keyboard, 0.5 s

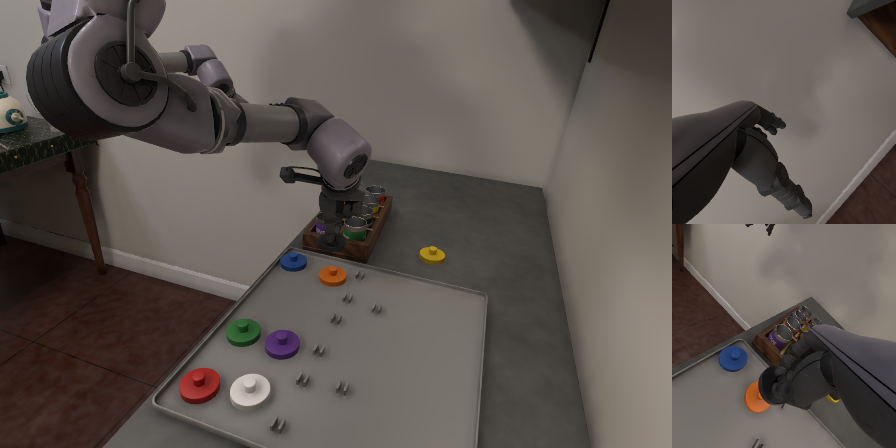R 11 394 702, 0 100 0, 9 0 100, 8, tips 15 35 124, 21 58 125, 5 58 125, -12 41 58, -27 38 53. L -298 372 1299, -31 89 33, -50 14 -85, 96, tips 15 12 123, 26 -105 124, 5 -106 125, -16 -106 122, -40 -102 103. Base. Camera 503, 2 47 88, 100 -5 0

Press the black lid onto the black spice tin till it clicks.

R> d42 r18 w106 x8 ring 0 3 -2 little 0 2 -1
